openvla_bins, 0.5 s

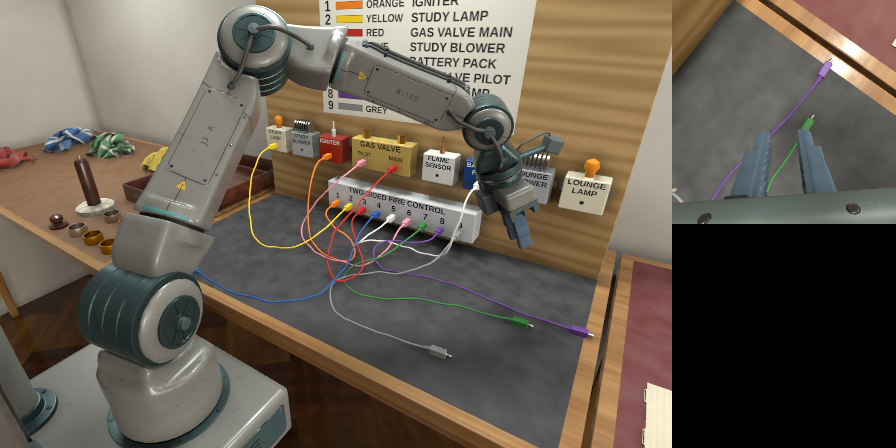R 320 22 715, 43 78 45, 12 45 -89, 22. Base. Camera 528, -3 -89 -46

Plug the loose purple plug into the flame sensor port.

181 186 122 129 195 163 50 128 128 128
